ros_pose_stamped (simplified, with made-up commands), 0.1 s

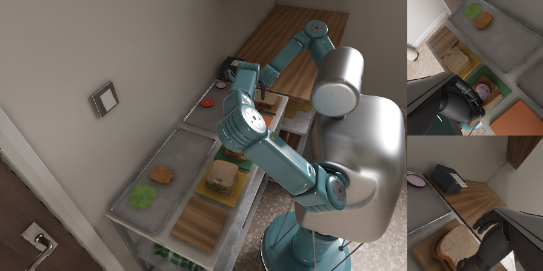R 429 -345 89, 2 -16 -99, 17 -97 16, 69, tips 15 5 125, 21 89 125, 4 89 125. L 426 -26 180, -1 -60 -80, -1 -80 60, 4, tips 15 -37 125, 21 -55 126, 4 -57 126. Base. Camera 199 718 864, 34 -62 -71, -90 -44 -4
right_pose: {position: {x: 0.4290, y: -0.3447, z: 0.0888}, orientation: {x: 0.993, y: 0.085, z: 0.004, w: 0.080}}
right_gripper: {position: 0.0691}
right_thumb: {thumb_x: 0.0146, thumb_y: 0.0046, thumb_z: 0.1245}
right_index: {index_x: 0.0215, index_y: 0.0887, index_z: 0.1251}
right_middle: {middle_x: 0.0038, middle_y: 0.0888, middle_z: 0.1250}
left_pose: {position: {x: 0.4261, y: -0.0256, z: 0.1804}, orientation: {x: 0.948, y: -0.004, z: -0.003, w: 0.319}}
left_gripper: {position: 0.0036}
left_thumb: {thumb_x: 0.0149, thumb_y: -0.0375, thumb_z: 0.1246}
left_index: {index_x: 0.0213, index_y: -0.0553, index_z: 0.1256}
left_middle: {middle_x: 0.0039, middle_y: -0.0568, middle_z: 0.1257}
base: {forward: 0.0000, left: 0.0000, turn_left: 0.000}

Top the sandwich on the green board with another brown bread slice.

right_pose: {position: {x: 0.4289, y: -0.3443, z: 0.0890}, orientation: {x: 0.993, y: 0.085, z: 0.004, w: 0.080}}
right_gripper: {position: 0.0692}
right_thumb: {thumb_x: 0.0148, thumb_y: 0.0052, thumb_z: 0.1245}
right_index: {index_x: 0.0214, index_y: 0.0881, index_z: 0.1251}
right_middle: {middle_x: 0.0038, middle_y: 0.0891, middle_z: 0.1250}
left_pose: {position: {x: 0.4261, y: -0.0250, z: 0.1544}, orientation: {x: 0.948, y: -0.005, z: -0.003, w: 0.318}}
left_gripper: {position: 0.0009}
left_thumb: {thumb_x: 0.0150, thumb_y: -0.0393, thumb_z: 0.1241}
left_index: {index_x: 0.0209, index_y: -0.0536, index_z: 0.1246}
left_middle: {middle_x: 0.0040, middle_y: -0.0559, middle_z: 0.1249}
